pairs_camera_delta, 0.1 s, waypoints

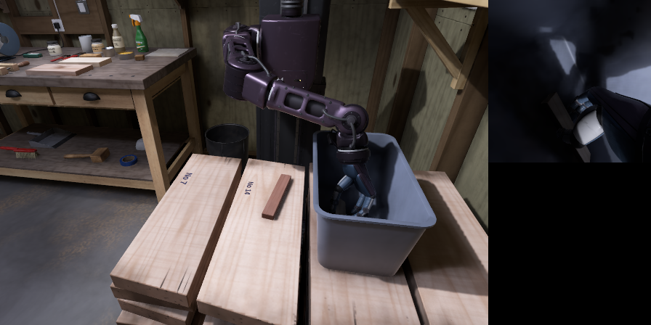R 211 110 638, -52 84 15, 86 51 5, 23, tips 13 21 104, 18 57 105, 3 57 106, -10 48 101, -23 52 92. Camera 1262, -3 -85 -53

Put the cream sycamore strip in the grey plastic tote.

position x=+0 y=-3 z=-2 grip=-13 thumb thumb_x=+0 thumb_y=-1 thumb_z=+0 index index_x=+0 index_y=+1 index_z=+0 middle middle_x=+0 middle_y=+1 middle_z=+0 ring ring_x=+0 ring_y=+1 ring_z=+0 little little_x=+0 little_y=+1 little_z=+0
